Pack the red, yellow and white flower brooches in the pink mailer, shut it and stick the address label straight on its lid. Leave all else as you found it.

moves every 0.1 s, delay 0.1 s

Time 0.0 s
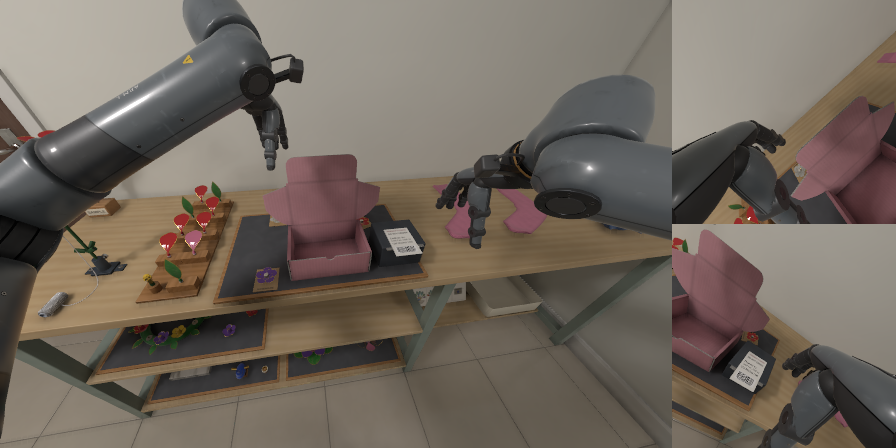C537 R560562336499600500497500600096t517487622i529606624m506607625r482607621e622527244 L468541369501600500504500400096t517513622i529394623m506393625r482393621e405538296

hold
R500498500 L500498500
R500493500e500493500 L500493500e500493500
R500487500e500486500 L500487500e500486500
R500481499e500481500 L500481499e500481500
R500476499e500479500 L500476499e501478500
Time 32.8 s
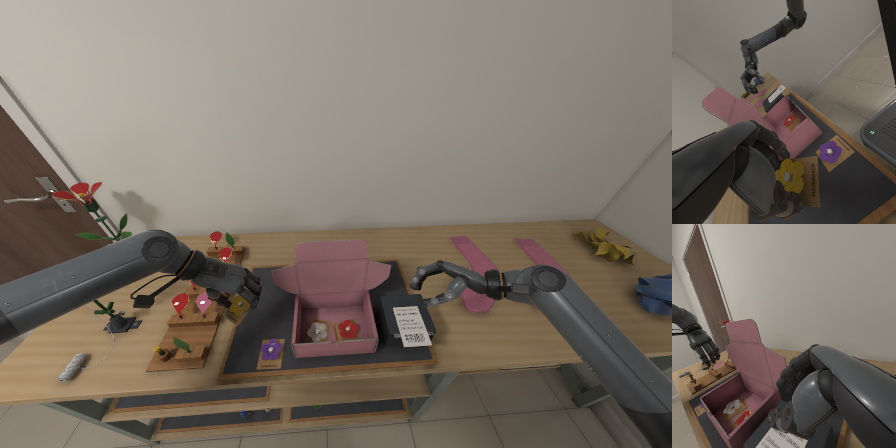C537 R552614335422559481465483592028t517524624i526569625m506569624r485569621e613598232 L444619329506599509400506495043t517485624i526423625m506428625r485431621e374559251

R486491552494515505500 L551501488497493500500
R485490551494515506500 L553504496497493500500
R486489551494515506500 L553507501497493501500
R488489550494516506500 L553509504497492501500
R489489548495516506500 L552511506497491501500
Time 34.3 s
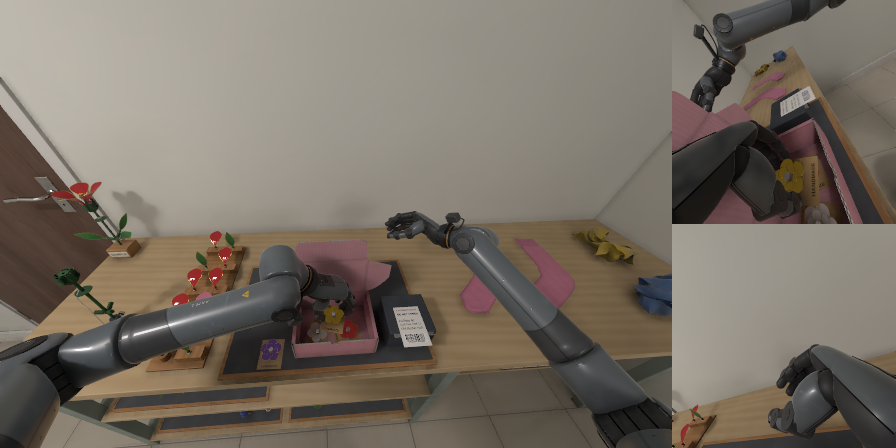C537 R542604379410542510511500599028t517524624i526569625m506569624r485569621e606600263 L499628328500600500407500464043t517485624i526423625m506428625r485431621e397586279

L499511500
L498521500
L498524501e501505497
L499521501
L499518500
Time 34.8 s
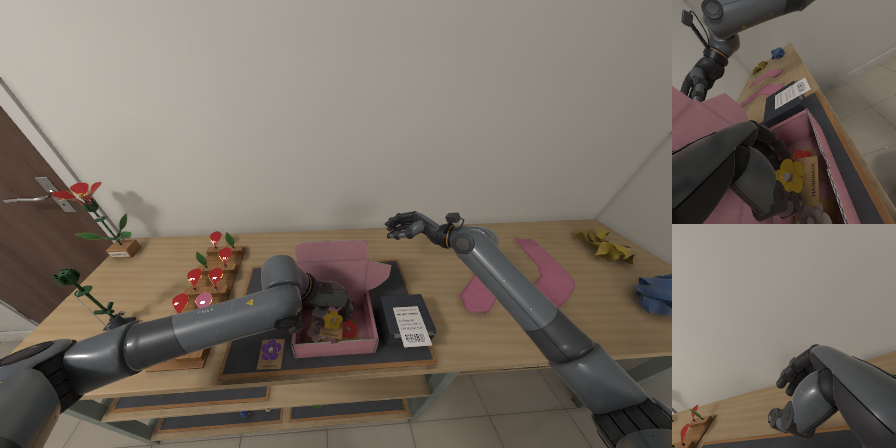C537 R542604379410542510511500599028t517524624i526569625m506569624r485569621e605600263 L498636329500600500407500464043t517485624i526423625m506428625r485431621e397588278

L500516499
L500512500
L500510500t500498500
Lt500499500i500501500m500501500
L500502499t500501500i500499500m500499500r500499500
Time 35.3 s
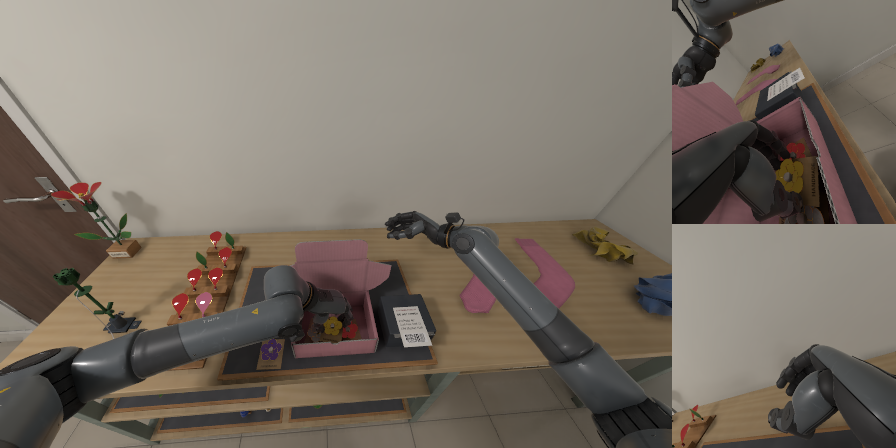C537 R542604379410542510511500599028t517524624i526569625m506569624r485569621e605600263 L498643329500600500407500464043t517485624i526423625m506428625r485431621e398591276

Lt500501500i500498500m500498500r500498500
L500500500t500502500i500497500m500497500r500497500
Lt500503500i500497500m500497500r500497500
Lt500506500i501494500m500492500r499492500
Lt500504500m500490500r499488500
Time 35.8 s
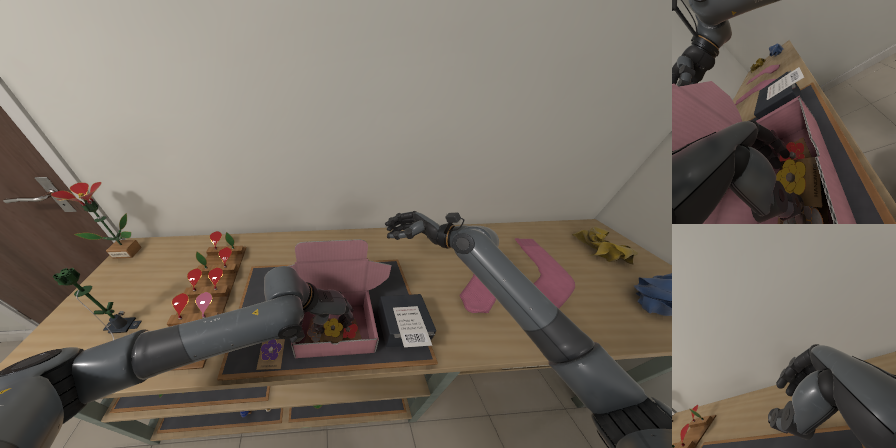C537 R542604379410542510511500599028t517524624i526569625m506569624r485569621e605600263 L498643329500600500407500464049t517488624i527420625m506425625r485428621e398591276

Li500497500r499489500
hold
hold
hold
Le503507496
